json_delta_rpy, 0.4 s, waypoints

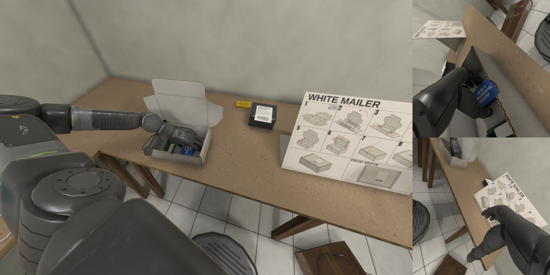R 336 -332 982, 4 7 -100, 57 82 8, 96, tips 15 -12 123, 21 106 124, 4 107 125, -12 107 122, -28 104 102. L 367 367 800, 32 12 -94, -36 93 0, 70, tips 15 -4 124, 21 -91 126, 4 -88 126, -13 -89 121, -27 -89 109. Base. Head 35 46. Camera 92 47 1339, 51 40 -76, 58 -81 -4

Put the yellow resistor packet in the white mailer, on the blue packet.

{"right": {"thumb": {"thumb_x": 0.1, "thumb_y": 0.5, "thumb_z": 0.1}, "index": {"index_x": -0.1, "index_y": 0.0, "index_z": 0.0}, "middle": {"middle_x": 0.0, "middle_y": 0.2, "middle_z": 0.0}, "ring": {"ring_x": 0.0, "ring_y": 0.2, "ring_z": -0.1}, "little": {"little_x": 0.1, "little_y": 0.1, "little_z": 0.1}}, "left": {"position": {"x": -0.6, "y": -0.3, "z": 22.0}, "grip": 0.72, "thumb": {"thumb_x": 0.0, "thumb_y": -0.8, "thumb_z": 0.0}, "index": {"index_x": 0.0, "index_y": 1.4, "index_z": 0.0}, "middle": {"middle_x": 0.0, "middle_y": -0.3, "middle_z": 0.0}, "ring": {"ring_x": 0.0, "ring_y": -0.4, "ring_z": 0.0}, "little": {"little_x": 0.0, "little_y": -2.8, "little_z": -1.1}}, "base": {"forward": 0.1, "left": -0.1, "turn_left": 0.0}, "head": {"pan": -0.1, "tilt": 0.0}}
